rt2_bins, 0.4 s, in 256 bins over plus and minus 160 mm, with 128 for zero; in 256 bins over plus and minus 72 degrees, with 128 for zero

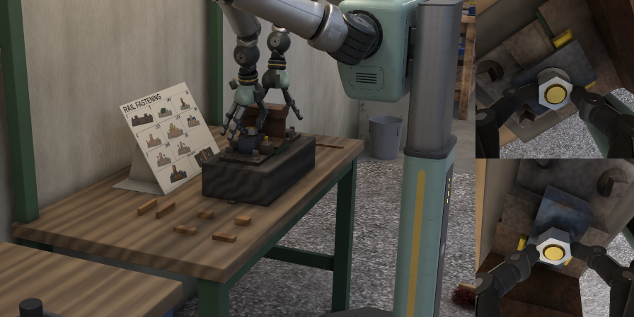R 406 -85 202, -1 17 -99, -89 -44 -7, 28, tips 0 -24 144, 23 89 140, 0 22 146, -23 86 142. L 406 91 201, 0 -18 -98, -58 -80 15, 28, tips 0 24 144, 23 -87 141, 0 -21 146, -23 -87 141. Base. Camera -433 2006 752, 40 -87 -30, -91 -42 0

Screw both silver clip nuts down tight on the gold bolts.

0 128 127 128 127 132 105 194 128 122 129 128 128 128 128 137 130 128 125 129 128 128 128 129 124 106 197 128 136 130 128 126 127 128 117 130 128 125 126 128 128 128
